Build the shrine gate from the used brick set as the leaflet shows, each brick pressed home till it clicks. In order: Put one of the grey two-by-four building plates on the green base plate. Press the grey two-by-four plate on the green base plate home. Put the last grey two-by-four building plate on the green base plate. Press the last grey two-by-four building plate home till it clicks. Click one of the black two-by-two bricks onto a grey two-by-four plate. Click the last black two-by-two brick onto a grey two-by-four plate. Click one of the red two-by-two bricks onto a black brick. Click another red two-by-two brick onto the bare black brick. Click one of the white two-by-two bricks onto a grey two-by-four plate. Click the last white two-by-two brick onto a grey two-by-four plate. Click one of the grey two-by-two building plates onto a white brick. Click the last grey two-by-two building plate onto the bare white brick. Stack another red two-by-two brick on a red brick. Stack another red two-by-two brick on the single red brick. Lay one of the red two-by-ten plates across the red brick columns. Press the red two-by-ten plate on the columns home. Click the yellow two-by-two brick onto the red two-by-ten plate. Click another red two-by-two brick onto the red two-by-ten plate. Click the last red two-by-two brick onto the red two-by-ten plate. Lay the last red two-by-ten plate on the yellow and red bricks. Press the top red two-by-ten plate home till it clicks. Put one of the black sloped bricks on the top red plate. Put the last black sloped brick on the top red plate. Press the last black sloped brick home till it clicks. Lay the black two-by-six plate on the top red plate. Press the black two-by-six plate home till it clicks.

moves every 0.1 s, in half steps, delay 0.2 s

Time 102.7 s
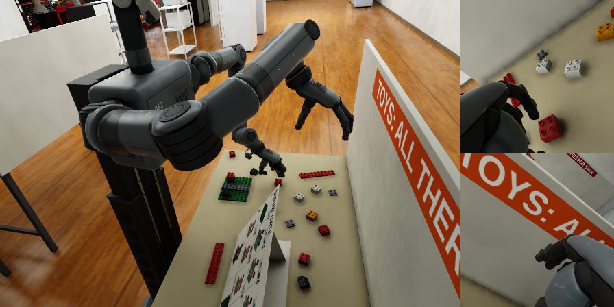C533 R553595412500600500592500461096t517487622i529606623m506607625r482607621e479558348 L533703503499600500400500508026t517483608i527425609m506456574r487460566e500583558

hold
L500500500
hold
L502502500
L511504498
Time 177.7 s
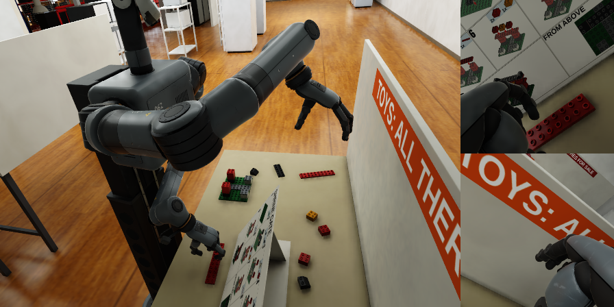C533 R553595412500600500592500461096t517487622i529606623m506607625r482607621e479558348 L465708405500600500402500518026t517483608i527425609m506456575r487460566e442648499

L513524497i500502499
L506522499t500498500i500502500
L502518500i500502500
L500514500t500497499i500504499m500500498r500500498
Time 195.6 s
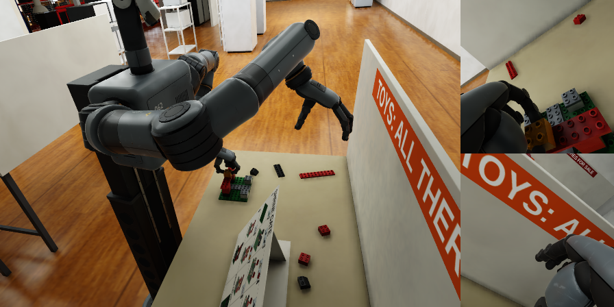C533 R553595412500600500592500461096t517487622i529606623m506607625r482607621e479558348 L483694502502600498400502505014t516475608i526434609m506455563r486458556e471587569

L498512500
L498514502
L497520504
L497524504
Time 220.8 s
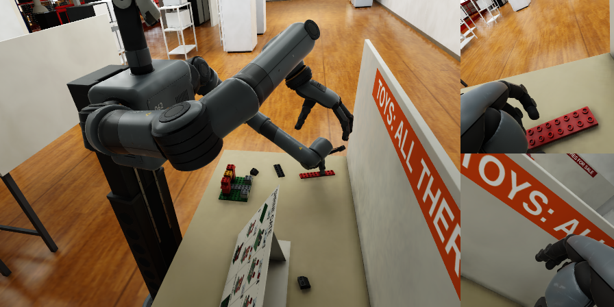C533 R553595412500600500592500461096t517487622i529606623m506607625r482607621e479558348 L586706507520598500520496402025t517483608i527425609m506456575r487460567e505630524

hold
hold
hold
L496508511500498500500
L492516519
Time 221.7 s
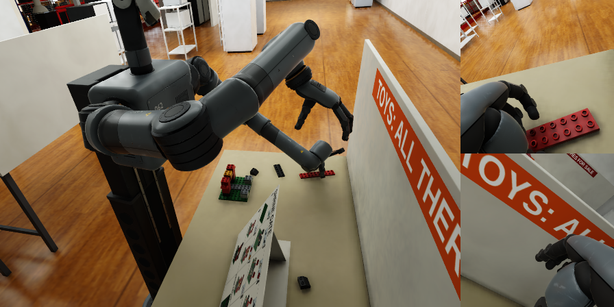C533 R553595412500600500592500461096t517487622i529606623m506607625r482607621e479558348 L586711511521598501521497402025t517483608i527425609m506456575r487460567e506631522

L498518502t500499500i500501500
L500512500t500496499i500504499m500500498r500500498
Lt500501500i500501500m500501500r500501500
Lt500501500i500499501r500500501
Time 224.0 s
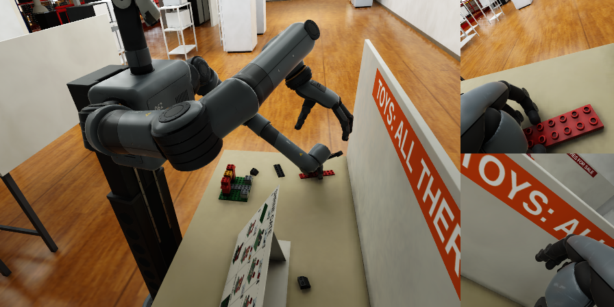C533 R553595412500600500592500461096t517487622i529606623m506607625r482607621e479558348 L585714512521598501522496402014t517475607i526433609m506456566r487459558e506631521

L424456494500534498500t501497499i500504498r500499500e442478590
L404466492500546500500i500505498r500499500
L392474490500554500500t501496499
L390476489498558500500t501495498i500506498
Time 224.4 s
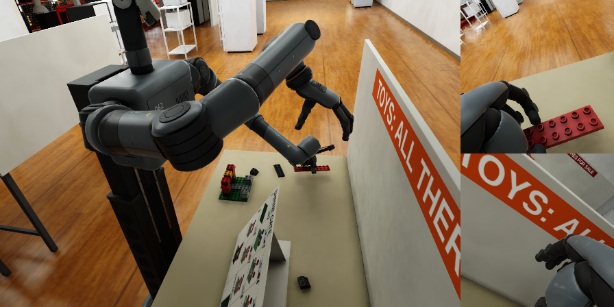C533 R553595412500600500592500461096t517487622i529606623m506607625r482607621e479558348 L576704511522598498506497400014t517475608i526433609m506455564r487458557e497628536

L392478488498560500500e442428582
L396478489498562500500t501493498i500507498e455416570
L400478489498560500500e461410559
L404480490498560500500e469408549
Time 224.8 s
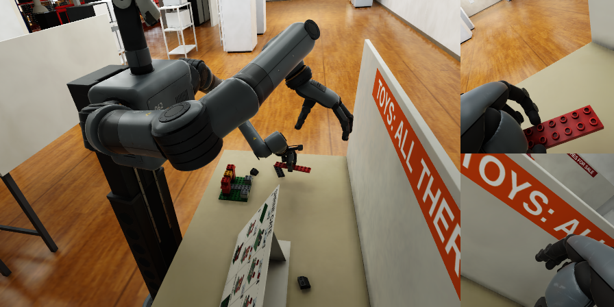C533 R553595412500600500592500461096t517487622i529606623m506607625r482607621e479558348 L554699509520597489465496406014t517475608i526434609m506455564r486457557e483617555

L406480491498560500500e478406538
L404480490498560502500e488404528
L404478488498558502500e500404518
L402478488498558500500
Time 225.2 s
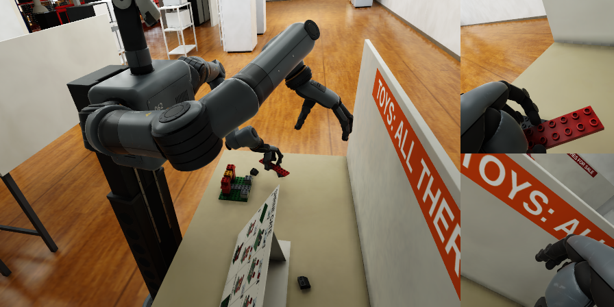C533 R553595412500600500592500461096t517487622i529606623m506607625r482607621e479558348 L532694506513597481428496431014t517475608i526434609m506455564r486457557e476597566

L402478490498558500500
L402480490498556502500
L408480489498548502500
L418484491498540502500
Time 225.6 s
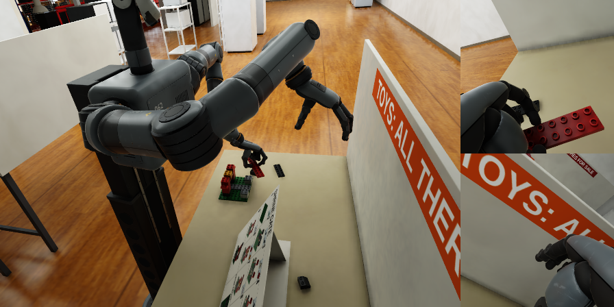C533 R553595412500600500592500461096t517487622i529606623m506607625r482607621e479558348 L511689504504597477405496468014t517475608i526434609m506455564r486457557e476578568

L430486494498532502500
L440490494498526500500
L450496494498520500500
L462504496500512502500t501494498r500500499
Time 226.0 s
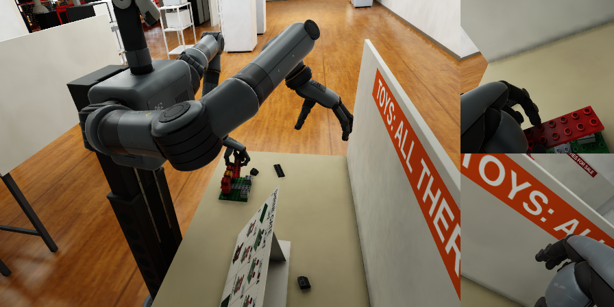C533 R553595412500600500592500461096t517487622i529606623m506607625r482607621e479558348 L493685502495597476400495498014t517475608i526434609m506455564r486457557e479569567

L476512497t501497499i500504498
L488514498m500500501r500501501
Lm500500502r500501502
Lm500501503r500501503
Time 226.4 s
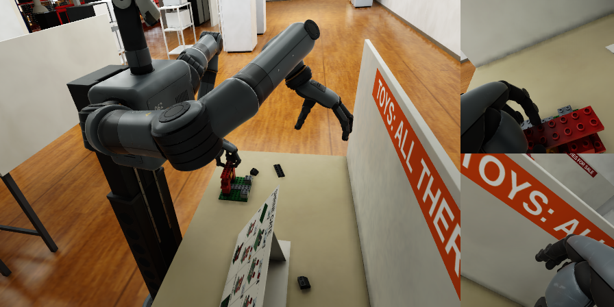C533 R553595412500600500592500461096t517487622i529606623m506607625r482607621e479558348 L484686501493597476400494508014t517475608i526434609m506455564r486457556e477570568

L500500500
hold
L500502500
L500506502500502498500
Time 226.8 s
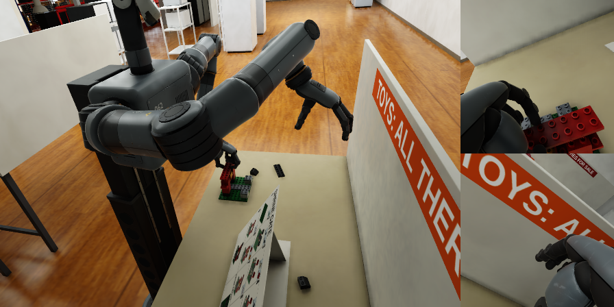C533 R553595412500600500592500461096t517487622i529606623m506607625r482607621e479558348 L483687500492597476401494508014t517475608i526434609m506456567r487458559e476571568

L500510502
L500512502500502498500
L500510502500502498500
L500510502
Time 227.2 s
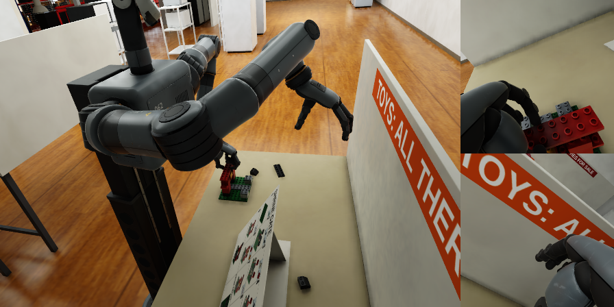C533 R553595412500600500592500461096t517487622i529606623m506607625r482607621e479558348 L483688501493597476401495509014t517475608i526434609m506456567r487458559e474573568

L500512500502502500500
L500512500
L500510500
L500506500
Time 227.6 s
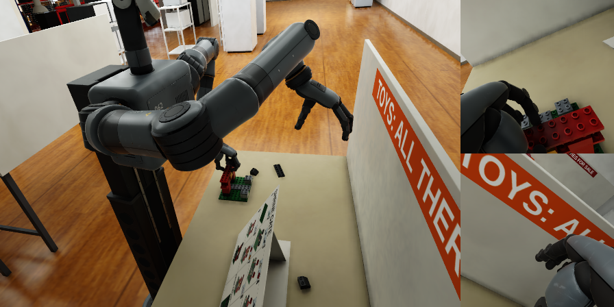C533 R553595412500600500592500461096t517487622i529606623m506607625r482607621e479558348 L483691501493597477401495511014t517475608i526434609m506456567r487458559e473575569

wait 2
Lt501498499i500502499
L500496500t500500501i500500501
L500488500t500501500i500499500
L500480500500502498500t500502500i500498500
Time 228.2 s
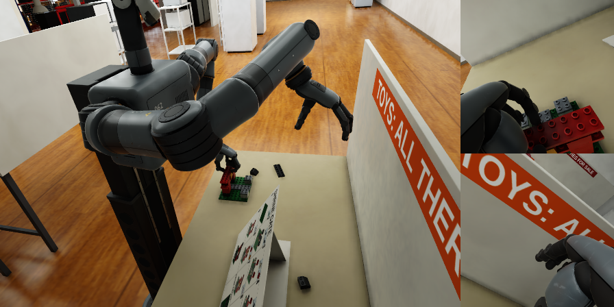C533 R553595412500600500592500461096t517487622i529606623m506607625r482607621e479558348 L483692501493597477401495511014t517475608i526434609m506456567r487458559e472576569

L500484500503514496500t500504500i501495500m500500502r500501502
L500494498505528495500t500496499i500504499m500500508r500501507
L500500498506534493500t500494499r500501507
L500500500506534493500t500495499
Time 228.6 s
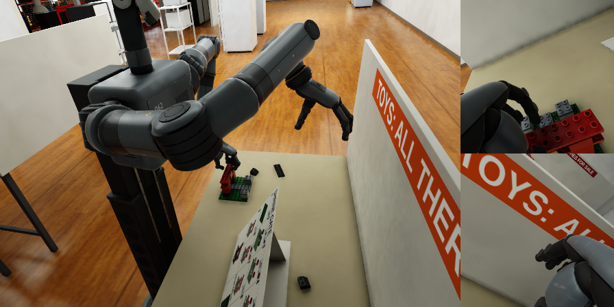C533 R553595412500600500592500461096t517487622i529606623m506607625r482607621e479558348 L483689501493597479401496515017t517477608i526431609m506456567r487459560e474573568

L500500500508536493500t500497500i500505500
L500500498507536495500i500504500
L500498498507534495500i500504500
L500498498508534493500t500498500i500505500
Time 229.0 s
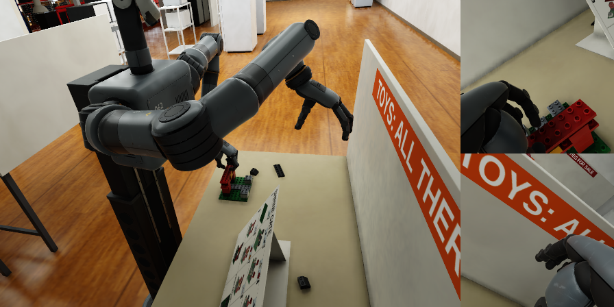C533 R553595412500600500592500461096t517487622i529606623m506607625r482607621e479558348 L483689501494599485408500539009t517472607i525437608m506456575r487460567e478570567

L500500498508534493500t500497500
L500500500506534493500t500496500i500504500
L500500500506534493500t500496500i500505500
L498500498507534495500t500496500
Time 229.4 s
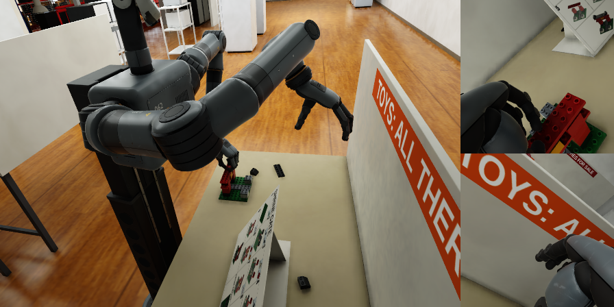C533 R553595412500600500592500461096t517487622i529606623m506607625r482607621e479558348 L483689501495600492421501561003t517470608i525443609m506456575r487460567e481568566

L498498498507536495500t500496500i500504500
L498498498505534495500t500496500
L500504498505520497500t500495500
L500508498502506498500t500495499
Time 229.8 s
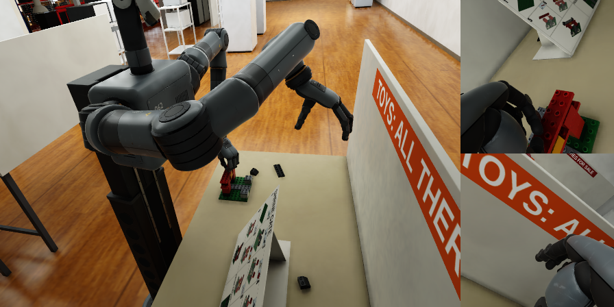C533 R553595412500600500592500461096t517487622i529606623m506607625r482607621e479558348 L484689501499600498439501580000t517465608i524448609m506456575r487460567e484566565

L500512500t500495499
L497514504t501497498i500504498m500500499r500500499
L497518505t501497498i500505498m500500497r500500497
L499524506t502491495i499510494
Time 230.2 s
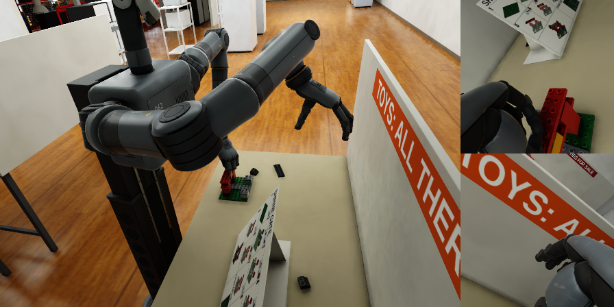C533 R553595412500600500592500461096t517487622i529606623m506607625r482607621e479558348 L484690501500600500447500585000t517460607i524449609m506456575r487460567e484567565

L499526506t503486493i499514491m500500497r500500497
L498530510i499513492m500500497r500500497
Lm500500497r500500497
L496526511m500500497r500500497
